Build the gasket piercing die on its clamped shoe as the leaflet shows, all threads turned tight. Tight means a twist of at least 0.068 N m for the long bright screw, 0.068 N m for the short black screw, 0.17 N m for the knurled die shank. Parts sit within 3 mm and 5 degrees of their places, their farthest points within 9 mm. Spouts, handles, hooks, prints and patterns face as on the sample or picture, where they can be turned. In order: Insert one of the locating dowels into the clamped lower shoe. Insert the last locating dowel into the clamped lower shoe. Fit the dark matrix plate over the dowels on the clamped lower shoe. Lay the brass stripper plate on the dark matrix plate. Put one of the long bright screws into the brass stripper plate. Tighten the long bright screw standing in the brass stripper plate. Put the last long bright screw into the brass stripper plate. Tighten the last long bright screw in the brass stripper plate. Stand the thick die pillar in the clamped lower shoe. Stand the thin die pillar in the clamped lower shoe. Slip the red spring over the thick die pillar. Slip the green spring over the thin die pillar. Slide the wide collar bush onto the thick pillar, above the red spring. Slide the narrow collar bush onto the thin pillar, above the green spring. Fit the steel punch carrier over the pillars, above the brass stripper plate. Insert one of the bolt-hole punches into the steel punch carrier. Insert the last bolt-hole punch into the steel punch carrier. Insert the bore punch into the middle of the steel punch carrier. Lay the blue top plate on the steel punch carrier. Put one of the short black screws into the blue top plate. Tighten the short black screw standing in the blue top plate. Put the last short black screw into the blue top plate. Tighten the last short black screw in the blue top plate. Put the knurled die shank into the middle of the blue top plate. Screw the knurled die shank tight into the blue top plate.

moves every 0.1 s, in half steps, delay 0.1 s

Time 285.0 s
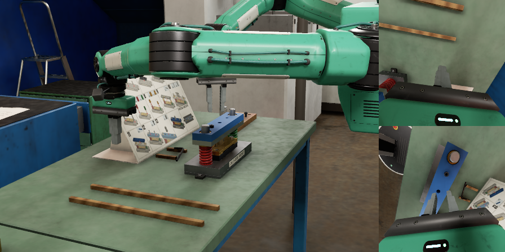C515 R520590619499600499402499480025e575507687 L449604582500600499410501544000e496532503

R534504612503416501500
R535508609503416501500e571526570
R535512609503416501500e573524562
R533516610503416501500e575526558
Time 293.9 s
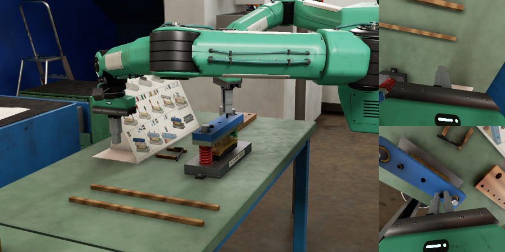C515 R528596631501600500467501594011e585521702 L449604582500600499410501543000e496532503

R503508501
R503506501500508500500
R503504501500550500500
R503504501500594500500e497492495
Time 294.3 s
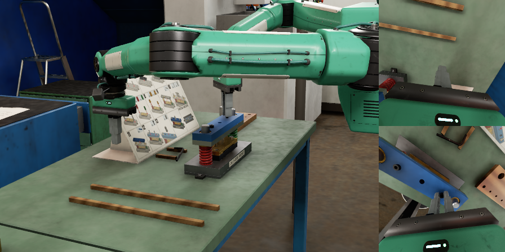C515 R528598631501600499469501595011e585522703 L449604582500600499410501543000e496532503

R503504501500612500500
R503504501502616499500
R503504501502618499500e498490497
R504504502500616500500
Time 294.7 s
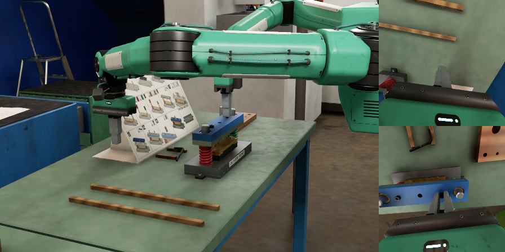C515 R528598631501600500546500589011e585520702 L449604582500600499410501543000e496532503

R503504501500616500500
R503504501502616499500e497490495
R503504501500616500500
R503504501500618500500
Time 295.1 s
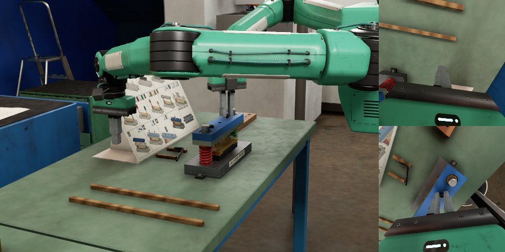C515 R528598631501600500598499520011e585517701 L449604582500600499410501544000e496532503

R503504501502618499500e496488493
R503504501502616499500
R503504501500616500500
R503504501500618500500e497486492
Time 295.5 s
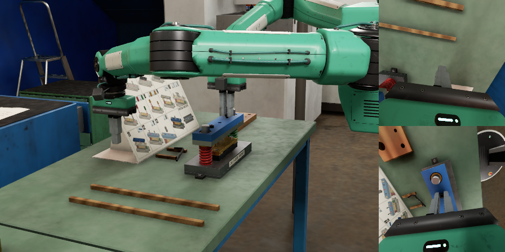C515 R528598631501600500577499436011e585514700 L449604582500600499410501544000e496532503

R503504501502618499500
R503504501502618499500
R504504499500616500500e496484491
R504504499500616500500
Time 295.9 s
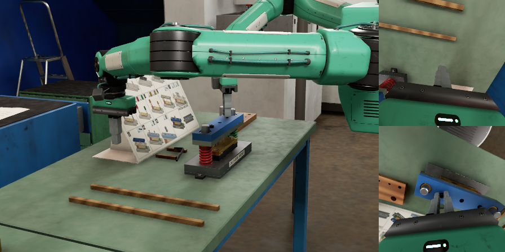C515 R528598631501600499498499400011e585511699 L449604582500600499410501543000e496532503

R504504499502618499500
R504504499502618499500
R504506499502618499500e494480484
R504506499502616499500
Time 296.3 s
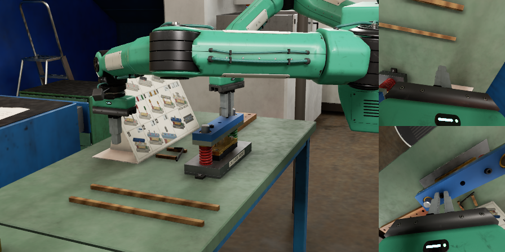C515 R528598631500600499421500439011e584506697 L449604582500600499410501543000e496532503

R504506499502612499500
R504506499499600498500e494482484
R504506499499560498500
R504504499502520499500
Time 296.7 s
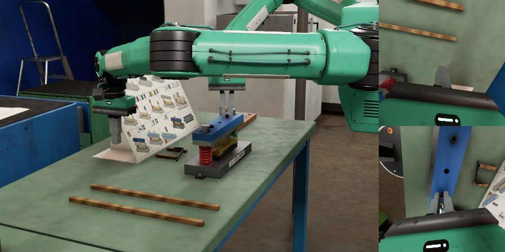C515 R528598631500600499402500517011e584500693 L449604582500600499410501543000e496532503

hold
hold
R503498501500500500500
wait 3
R503498501500500500510
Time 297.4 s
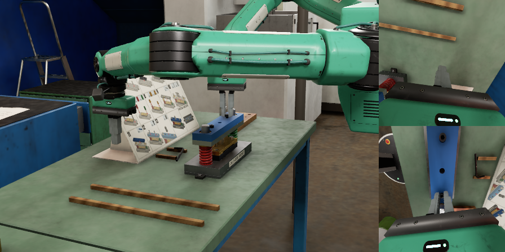C515 R528598631500600500403500526011e584499692 L449604582500600499410501543000e496532503

hold
R503498501500496500500
R502502499499460498500
R503504501499414498500
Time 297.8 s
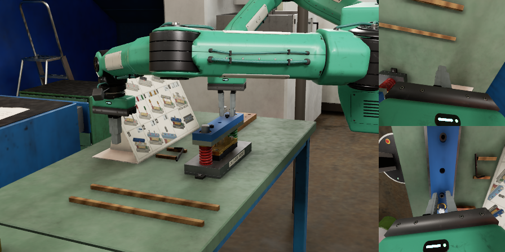C515 R528598631500600500403500525021e584499692 L449604582500600499410501543000e496532503

R504504502500392500500
R503500501498386501500
R503498498500384500500e498524511
R503498501500384500500
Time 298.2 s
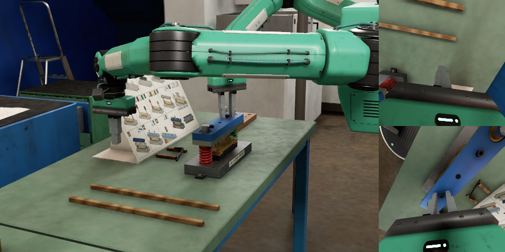C515 R528599631501600500412501452021e584506696 L449604582500600499410501543000e496532503

R502498499500382500500
R503498501500384500500e499520506
R503498501499384498500
R502498499499384498500
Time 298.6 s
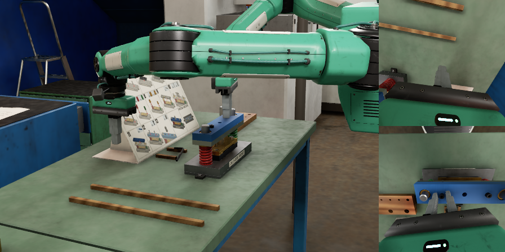C515 R528599631501600500483500401021e584510698 L449604582500600499410501543000e496532503

R503498501500386500500e500516507
R503498501498384501500
R503496501498384501500
R503498501500384500500e498518504
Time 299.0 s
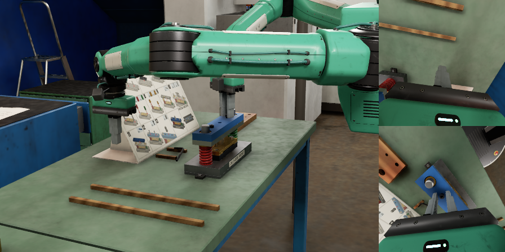C515 R528599631501600500566500425021e584514700 L449604582500600499410501544000e496532503

R502500499500382500500
R502498499500384500500
R503498501500384500500e501512504
R503498501499384498500
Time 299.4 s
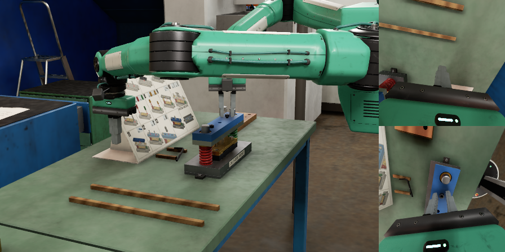C515 R528599631500600500600500504021e585518701 L449604582500600499410501543000e496532503

R503498501500384500500
R503498501500384500500e499512503
R502498499500384500500
R502498499500386500500
